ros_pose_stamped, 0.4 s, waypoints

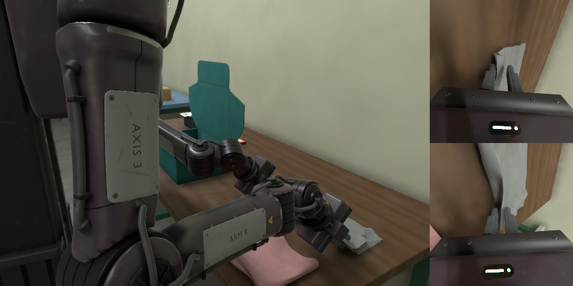R 506 -130 26, 70 11 -71, 70 11 71, 12. L 470 109 26, 70 11 -71, 70 11 71, 20. Base. Camera 51 -548 446, 32 89 -33, 94 -34 0
right_pose: {position: {x: 0.5057, y: -0.1305, z: 0.0256}, orientation: {x: 0.602, y: 0.700, z: 0.291, w: 0.250}}
right_gripper: {position: 0.0115}
left_pose: {position: {x: 0.4701, y: 0.1085, z: 0.0261}, orientation: {x: 0.600, y: 0.702, z: 0.291, w: 0.251}}
left_gripper: {position: 0.0204}
base: {forward: 0.0000, left: 0.0000, turn_left: 0.000}

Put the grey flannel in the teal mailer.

right_pose: {position: {x: 0.4963, y: -0.1320, z: 0.0429}, orientation: {x: 0.606, y: 0.705, z: 0.279, w: 0.241}}
right_gripper: {position: 0.0265}
left_pose: {position: {x: 0.4600, y: 0.1069, z: 0.0433}, orientation: {x: 0.604, y: 0.705, z: 0.283, w: 0.242}}
left_gripper: {position: 0.0264}
